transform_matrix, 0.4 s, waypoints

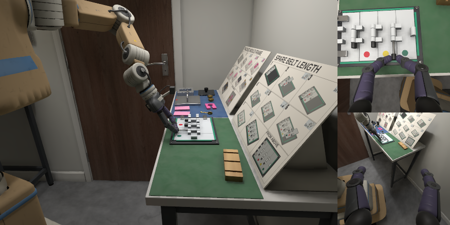R 313 -99 242, 27 85 -46, 96 -29 4, 126, tips 0 -74 146, 0 74 147. L 334 474 26, 50 17 -85, 32 -95 0, 7, tips 0 12 145, 0 -11 146. Camera 623 -168 347, -41 84 -34, 91 42 -6
right matrix: 0.102 0.956 0.274 0.313 0.446 -0.290 0.847 -0.099 0.889 0.036 -0.456 0.242; gripper: 0.126; thumb: 0.000 -0.074 0.146; index: 0.000 0.074 0.147
left matrix: 0.804 0.321 0.501 0.334 0.273 -0.947 0.169 0.474 0.528 0.001 -0.849 0.026; gripper: 0.007; thumb: 0.000 0.012 0.145; index: 0.000 -0.011 0.146

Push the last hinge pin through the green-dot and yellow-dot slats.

right matrix: 0.102 0.956 0.273 0.313 0.444 -0.290 0.848 -0.099 0.890 0.035 -0.455 0.242
left matrix: 0.786 0.322 0.528 0.353 0.267 -0.947 0.180 0.481 0.558 0.000 -0.830 0.025; gripper: 0.000; thumb: 0.000 0.006 0.143; index: 0.000 -0.002 0.142
